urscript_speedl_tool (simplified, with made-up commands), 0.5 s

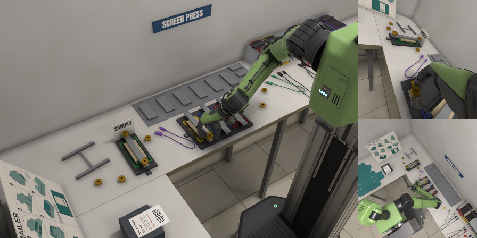R 121 1077 1001, 6 100 -5, -94 7 33, 35, tips 14 22 124, 24 72 125, 6 71 125, -10 41 62. Base. Camera 1128, 0 70 71, 100 1 0

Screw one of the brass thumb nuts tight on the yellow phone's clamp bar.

speedl(in_tool([0.010, 0.000, -0.022, -0.07, -0.05, -0.46]), a=5)
rq_move(162)
set_thumb([0.000, 0.000, 0.000])
set_index([0.000, 0.000, 0.000])
set_middle([0.002, 0.001, 0.000])
set_ring([0.000, 0.000, 0.003])
set_base([0.000, 0.000, 0.000])
